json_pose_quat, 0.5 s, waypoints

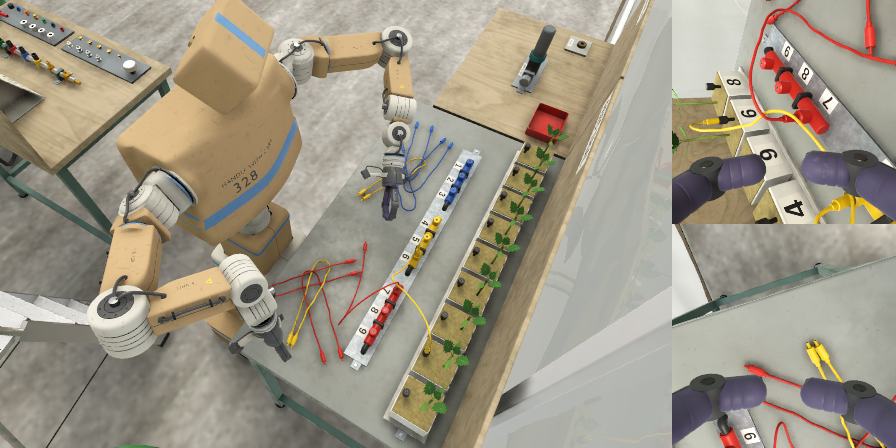R 356 -331 1040, 7 -1 -100, -94 34 -7, 18, tips 0 -18 130, 0 17 130. L 423 113 1025, 36 -75 -55, -39 41 -82, 19, tips 0 18 130, 0 -18 130. Base. Camera 637 -526 2083, -27 45 -85, 86 52 0
{"right": {"position": [0.356, -0.331, 1.040], "rotation": [0.026, -0.572, 0.819, -0.022], "gripper": 0.018, "thumb": [0.000, -0.018, 0.130], "index": [0.000, 0.017, 0.130]}, "left": {"position": [0.423, 0.113, 1.025], "rotation": [0.066, -0.269, 0.838, -0.471], "gripper": 0.019, "thumb": [0.000, 0.018, 0.130], "index": [0.000, -0.018, 0.130]}, "base": [0.000, 0.000, 0.000]}

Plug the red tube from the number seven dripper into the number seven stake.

{"right": {"position": [0.356, -0.332, 1.040], "rotation": [0.028, -0.572, 0.819, -0.025], "index": [0.000, 0.017, 0.131]}, "left": {"position": [0.411, 0.105, 1.027], "rotation": [0.247, 0.227, 0.878, -0.340], "index": [0.000, -0.017, 0.130]}}
